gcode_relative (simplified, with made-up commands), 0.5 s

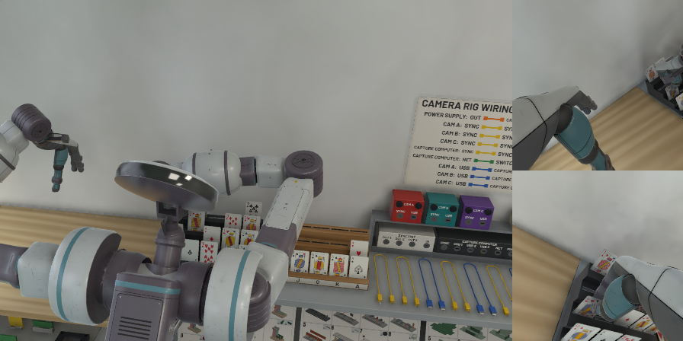R 607 142 108, -5 -7 -100, 99 -16 -4, 0, tips 21 47 153, 25 65 155, 9 54 92. L 490 450 305, 0 0 -100, -100 0 0, 119, tips 21 14 152, 30 -130 154, 6 -130 154. Camera -953 -417 1117, 88 16 -44, 20 -98 4

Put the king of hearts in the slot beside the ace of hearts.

T1 G91 G1 X18.1 Y-0.7 Z58.4
T1 M100 (thumb) 0.5 1.6 -0.1
T1 M100 (middle) 0.0 0.1 -3.6
